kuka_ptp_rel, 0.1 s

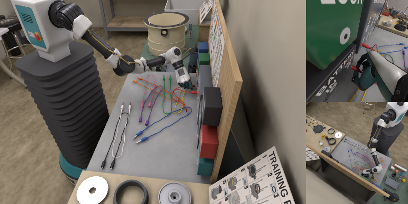R joints 14 38 64 -6 -90 141, 352 -669 826, 26 -34 -90, -82 -58 -2, 2, tips 20 35 106, 19 57 109, 7 46 61, -10 44 55, -22 42 50. Torso joints 379. Base. Camera -604 -1084 1583, 62 46 -64, 56 -83 -5

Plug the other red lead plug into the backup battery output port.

PTP_REL {A1 0.24, A2 -0.09, A3 -0.32, A4 -0.14, A5 0.13, A6 -0.08}
GRIP(0.0)
SET_middle({middle_x 0.0, middle_y -1.0, middle_z 1.1})
SET_little({little_x 0.3, little_y 0.0, little_z 1.2})
